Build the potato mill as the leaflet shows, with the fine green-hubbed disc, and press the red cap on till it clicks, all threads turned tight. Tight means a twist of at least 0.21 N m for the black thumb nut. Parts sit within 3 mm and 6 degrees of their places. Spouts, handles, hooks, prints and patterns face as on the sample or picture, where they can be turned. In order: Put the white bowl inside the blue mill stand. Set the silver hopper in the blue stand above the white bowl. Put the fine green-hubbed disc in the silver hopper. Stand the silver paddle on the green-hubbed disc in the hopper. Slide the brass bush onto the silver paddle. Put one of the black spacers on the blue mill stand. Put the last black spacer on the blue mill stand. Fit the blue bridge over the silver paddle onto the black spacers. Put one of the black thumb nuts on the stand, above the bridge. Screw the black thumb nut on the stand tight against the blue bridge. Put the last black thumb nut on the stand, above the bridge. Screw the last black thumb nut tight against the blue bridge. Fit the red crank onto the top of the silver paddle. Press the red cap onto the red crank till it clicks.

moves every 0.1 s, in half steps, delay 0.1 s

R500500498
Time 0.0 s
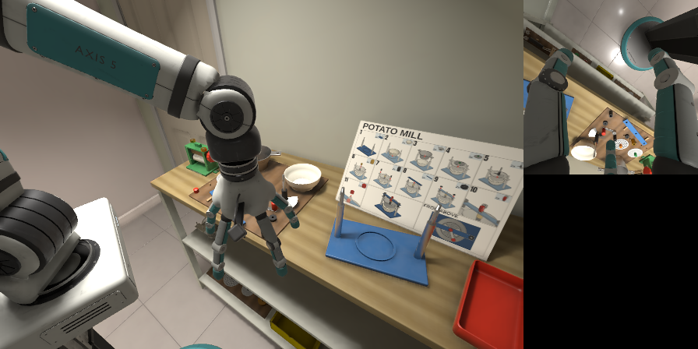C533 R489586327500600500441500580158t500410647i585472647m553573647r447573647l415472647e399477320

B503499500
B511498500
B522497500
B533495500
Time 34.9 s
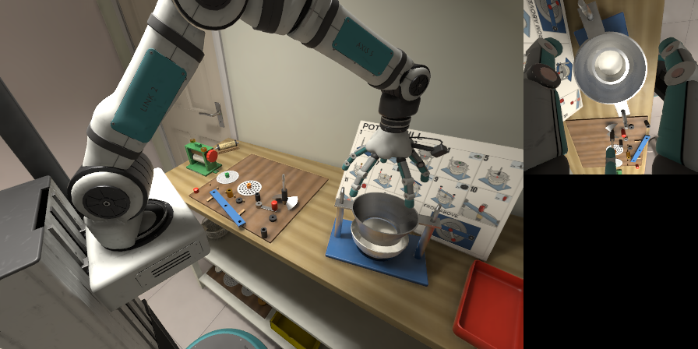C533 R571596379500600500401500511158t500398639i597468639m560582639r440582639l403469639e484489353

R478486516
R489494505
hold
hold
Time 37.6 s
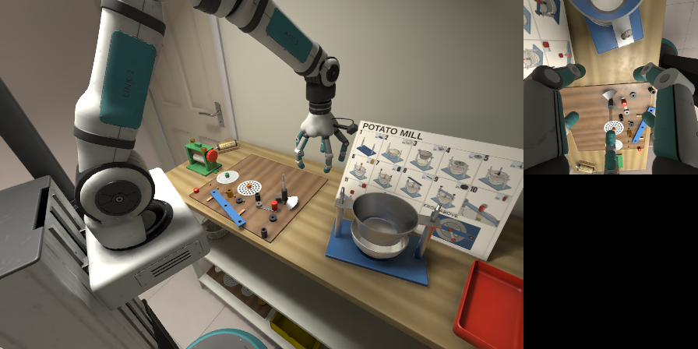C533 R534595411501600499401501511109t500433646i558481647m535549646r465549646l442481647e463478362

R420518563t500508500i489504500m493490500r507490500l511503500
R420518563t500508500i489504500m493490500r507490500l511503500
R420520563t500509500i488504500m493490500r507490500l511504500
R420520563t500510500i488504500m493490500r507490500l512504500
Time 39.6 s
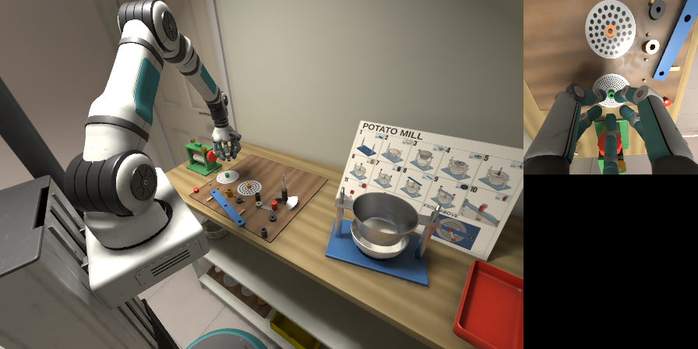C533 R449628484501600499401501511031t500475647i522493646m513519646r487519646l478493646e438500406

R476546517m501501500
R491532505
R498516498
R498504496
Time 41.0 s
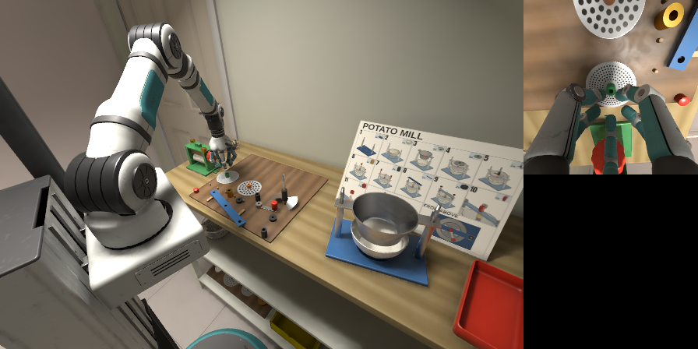C533 R443640489500600500401500511034t500475647i524493646m515520647r486520646l477493646e436509412

R500520496
R500530496
R498534498
R498538496
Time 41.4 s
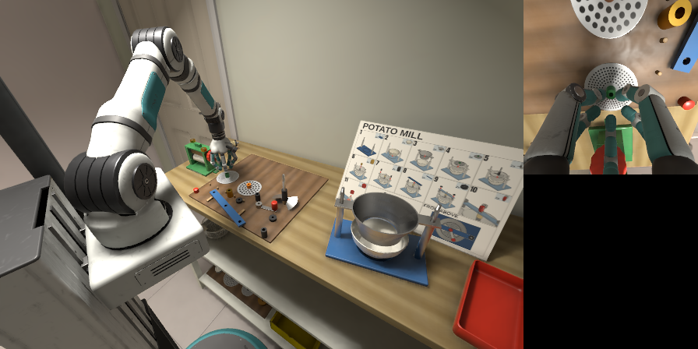C533 R443644489500600500401500511034t500475647i524493646m515520647r486520646l477493646e436511414

R498536496
R500528496
R500520498
R500510498
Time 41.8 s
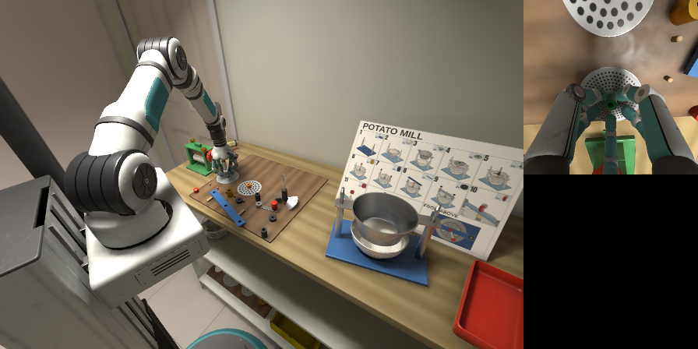C533 R443652488500600500401500511034t500475647i524493646m515520647r486520646l477493646e436516417

hold
hold
Rt500504500i497501500m498497500r502497500l503501500
R498498496t500507500i494502500m496494500r504495500l506502500
Rt500505500i490503500m494492500r506492500l509503500
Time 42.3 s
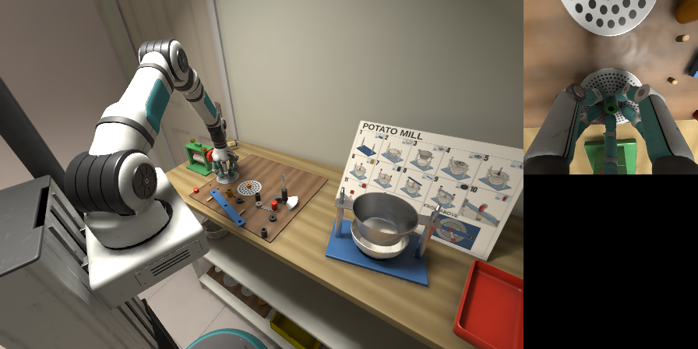C533 R443654489500600500401500511033t500476647i523493647m515520647r486520646l477493646e436518417

Rt500506500i495501500m497496500r503496500l505501500
Rt500505500i495502500m497496500r503496500l505501500
Rt500504498i496501497m497496497r502497497l504501497
Rt500507496i490503494m493491494r506492494l510503494
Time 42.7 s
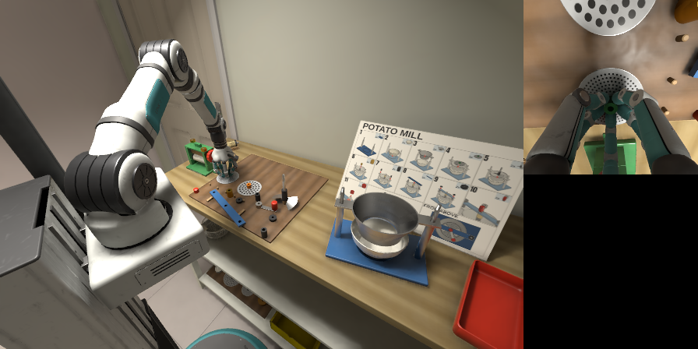C533 R443654489500600500401500511019t500483647i517495647m510514647r490514647l483495647e436517417

Rt500511493i484505490m490486489r509487490l516505490
Ri484505490m490486490r510487491l516506490
hold
Rt500510494i485504491m490488491
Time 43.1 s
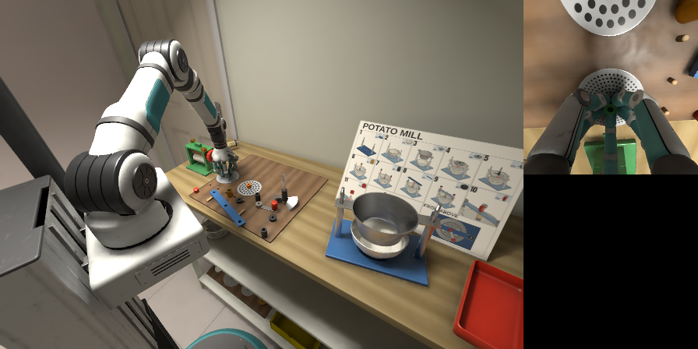C533 R443654489500600500401500511015t500485646i515496646m509512646r491512645l485495646e436518417

hold
hold
R500486496
R500472496
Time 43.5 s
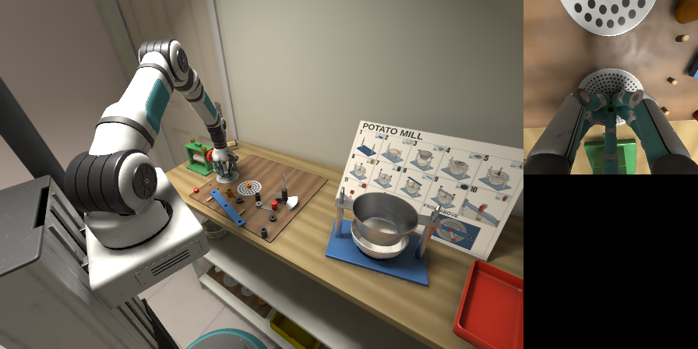C533 R443654488500600500401500511014t500485645i515496645m509512646r491512645l485495646e436517417

R505448493
R514430485
R532422469
R550422453
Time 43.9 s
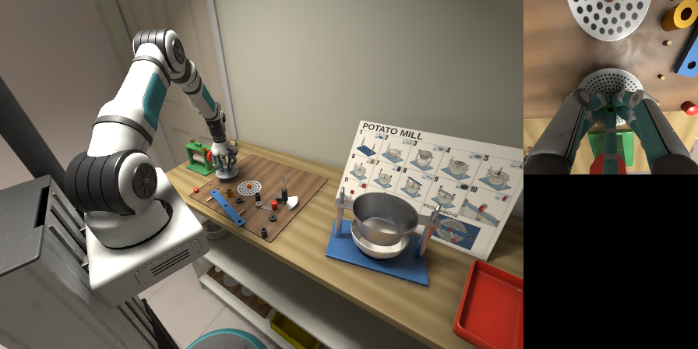C533 R444644487500600500401500511014t500485645i515496645m509512646r491512645l485495646e437510413

R563428445
R567436439
R570444438
R570446438
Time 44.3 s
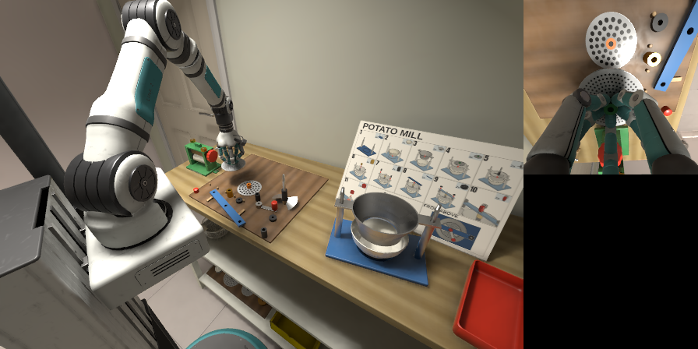C533 R457629476500600501401500511014t500485645i515496645m509512646r491512645l485495646e442496402

R572448436
R572450434i485503491m489488491
R574454434
R574454434
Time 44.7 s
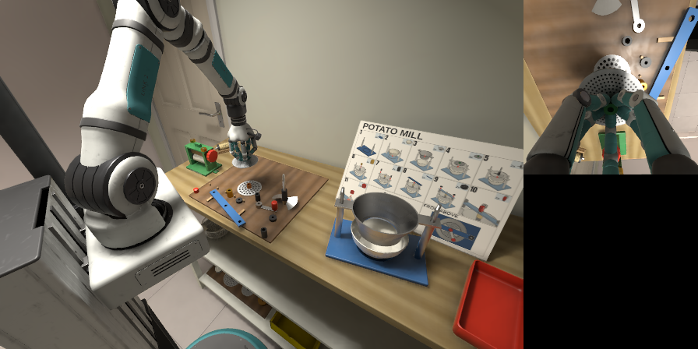C533 R473618463500600500401500511014t500485645i515496645m509512646r491512645l485495646e447487390

R574456434
R574460432
R576462432
R576462432
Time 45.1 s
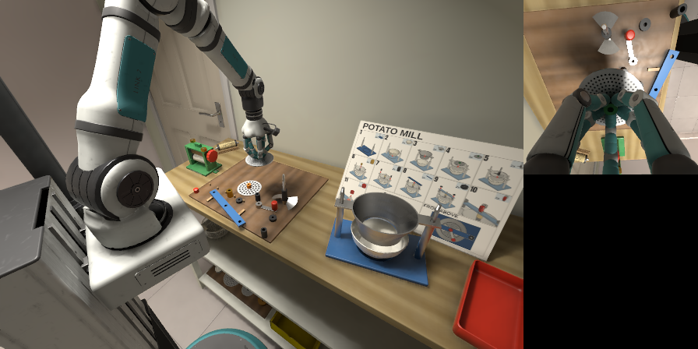C533 R490608449500600501401500511014t500485645i514496645m509512646r491512645l485495646e452481379

R576464432
R577466430
R577468430
R579470431
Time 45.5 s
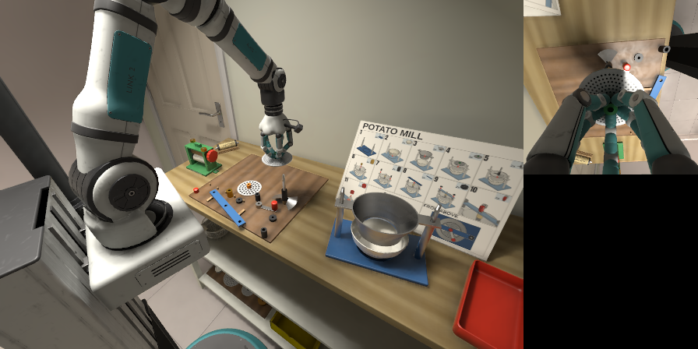C533 R507601434500600500401500511014t500485645i514496645m509512646r491512645l485495646e455478370

R579472429
R579474429
R579476429
R579480429i485502491
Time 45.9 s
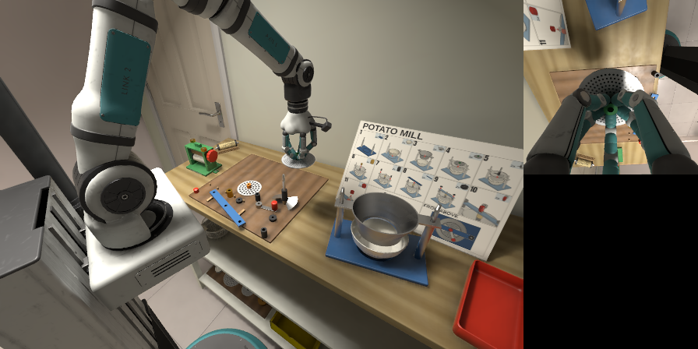C533 R525595419500600500401500511014t500485645i514496645m509512646r491512645l485495646e459477363

R581484429
R581486429
R581490429
R581496429
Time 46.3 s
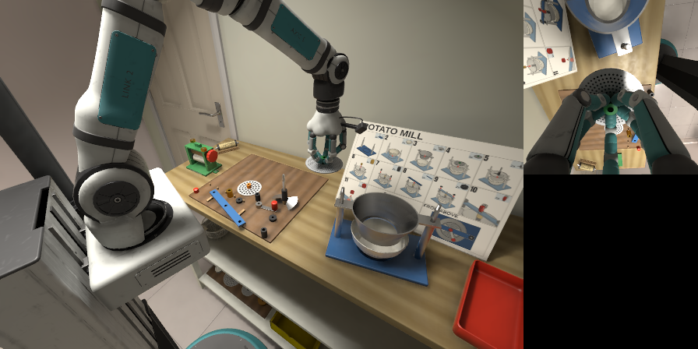C533 R543592404500600500401500511014t500485645i514495645m509512646r491512645l485495646e466478359

R579504429
R579512429
R577524430
R572536434
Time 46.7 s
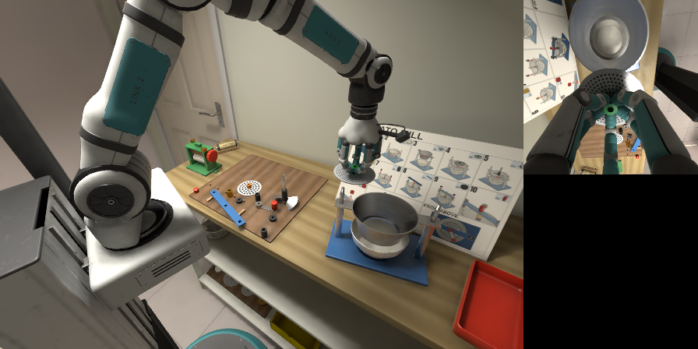C533 R561593389500600500401500511014t500485645i514495645m509512646r491512645l485495646e476483356

R563556443
R550572453
R532588471
R514596485
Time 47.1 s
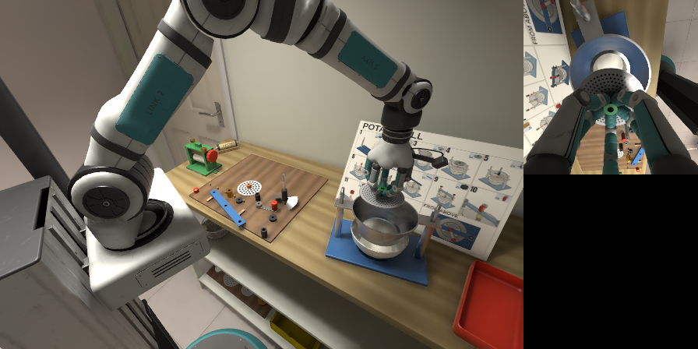C533 R575605376499600500401499511014t500485645i514495645m509512646r491512645l485495646e489493353

R503588494
R498572498m488489491r509488491l516506490
R496548500
R496528500
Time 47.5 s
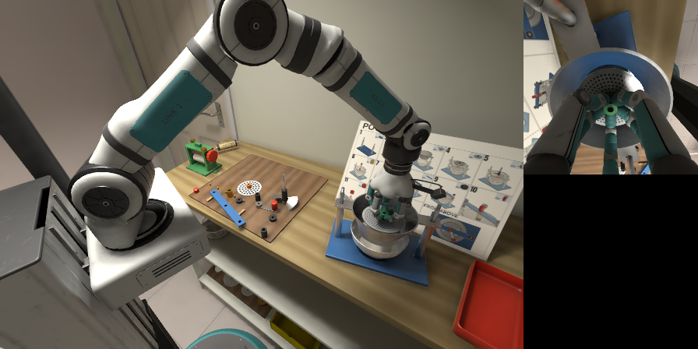C533 R578625374500600500401500511014t500485645i514495645m509512646r491512645l485495646e497502354

hold
R498500500
R498498500
hold
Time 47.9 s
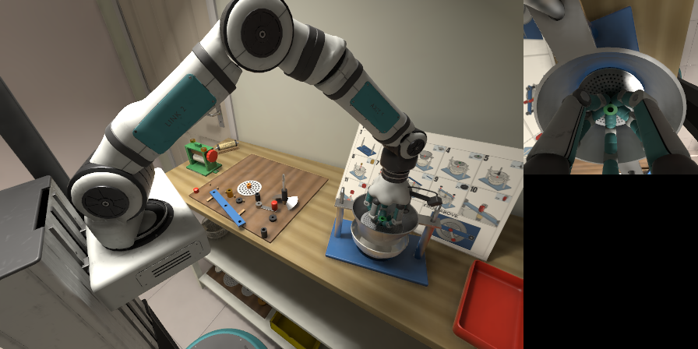C533 R577628374500600500401500511014t500485645i514495645m509512646r491512645l485495646e498504355

hold
hold
R496498500
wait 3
R498502502
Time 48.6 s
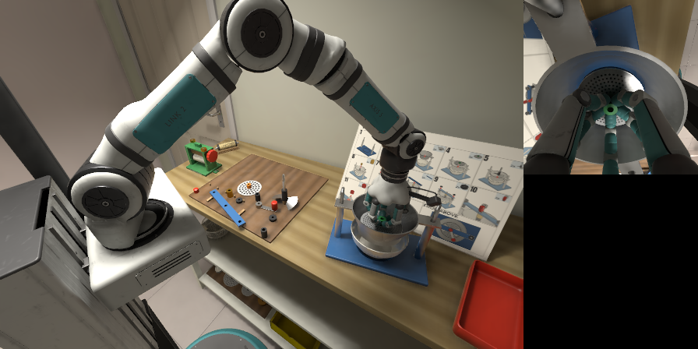C533 R577629374500600500401500511014t500485645i514495645m509512646r491512645l485495646e498504355

R496508502
R496516502
R498520500
R498516500
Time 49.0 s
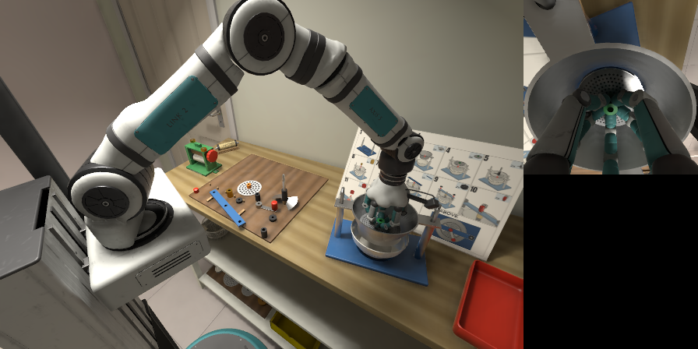C533 R577632375500600500401500511014t500485645i514495645m509512646r491512645l485495646e499505355

R498510500t500508496i488501494m492491493r507492494l512505493
Rt500503499i496500498m497497498r503497498l504502498
Rt500499500i501500500m500501500r499500500l499500500
hold
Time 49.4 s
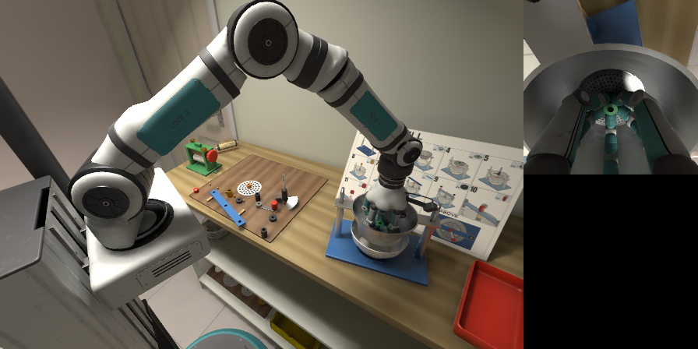C533 R577634375500600500401500511016t500484646i515495646m509513646r491513645l484495646e500507355

Rt500499500m500501500r500500499
Ri501500499r500501499l500500499
Rt500497500i503499500m501502500r499502500l498499500
Rt500496500i504498500m502503500r498503500l496499500
Rt500497499i503499500m502503499l497499500
Rt500498500i502499500m502503500
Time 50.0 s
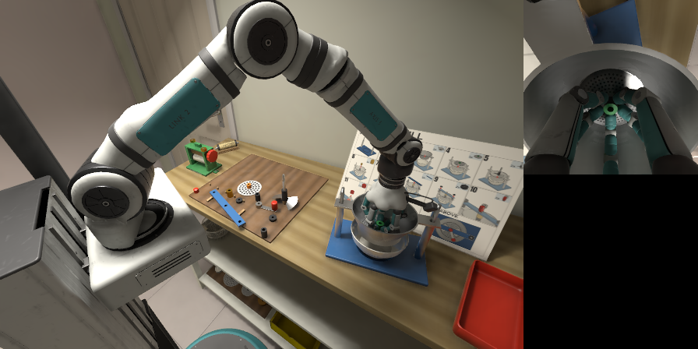C533 R577634375500600500401500511023t500480646i519494646m511516646r489515645l481494646e500506355

Ri502499501r499502501l498500501
Rt500498501r499502501
Rm501501501r499502501l499500501
hold
Ri501500500
R498496498
R498486498
R498468498
